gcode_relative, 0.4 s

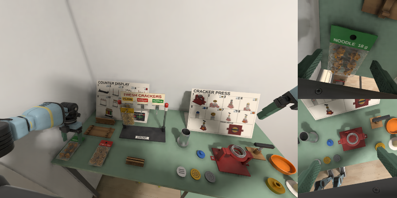R 430 -363 394, 30 -1 -95, 0 -100 1, 110. L 425 542 45, -38 0 -93, 0 -100 0, 94. Base. Camera 127 15 637, 80 13 -59, 17 -99 0

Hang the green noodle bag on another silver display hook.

T2 G91 G1 X-9.4 Y0.1 Z-20.3 A0.1 B0.1 C-0.1 S60.7
